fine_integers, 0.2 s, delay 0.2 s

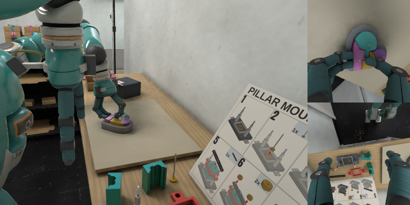R 330 -290 230, 0 0 -100, 0 100 0, 126, tips 0 -75 146, 12 74 147, -12 74 147. L 427 107 51, 21 -17 -96, 75 -60 27, 23, tips 0 22 130, 12 -18 131, -12 -18 131. Base. Camera 375 -671 437, 24 89 -38, 97 -24 5
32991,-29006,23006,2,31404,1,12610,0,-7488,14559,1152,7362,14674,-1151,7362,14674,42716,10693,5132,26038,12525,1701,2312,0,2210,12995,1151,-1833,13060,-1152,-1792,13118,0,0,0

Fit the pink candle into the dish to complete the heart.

33009,-29005,23005,5,31406,-1,12610,0,-7487,14559,1151,7360,14675,-1152,7360,14675,42716,10705,5003,26059,12539,1683,2490,0,2409,12994,1152,-2032,13062,-1151,-1998,13131,1,-1,0
